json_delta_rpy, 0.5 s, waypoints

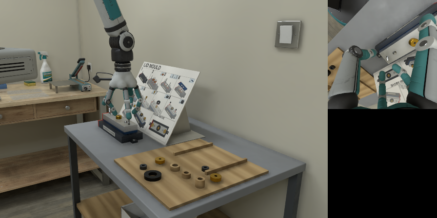R 500 -131 122, 2 0 -100, 89 -45 2, 55, tips 0 -37 147, 108 -35 133, 21 28 146, -21 28 146, -108 -35 134. Base. Camera -347 -787 413, 84 48 -26, 50 -87 1

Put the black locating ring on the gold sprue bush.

{"arm": {"position": {"x": -124.9, "y": -154.7, "z": -1.7}, "rotation": {"roll": -0.1, "pitch": 0.5, "yaw": 0.0}, "grip": 0.45, "thumb": {"thumb_x": 0.0, "thumb_y": -7.5, "thumb_z": 0.0}, "index": {"index_x": 4.7, "index_y": -1.4, "index_z": -3.8}, "middle": {"middle_x": 4.9, "middle_y": 7.4, "middle_z": 0.0}, "ring": {"ring_x": -5.0, "ring_y": 7.6, "ring_z": 0.0}, "little": {"little_x": -5.1, "little_y": -1.2, "little_z": -4.8}}, "base": {"forward": 0.0, "left": 0.1, "turn_left": 0.0}}
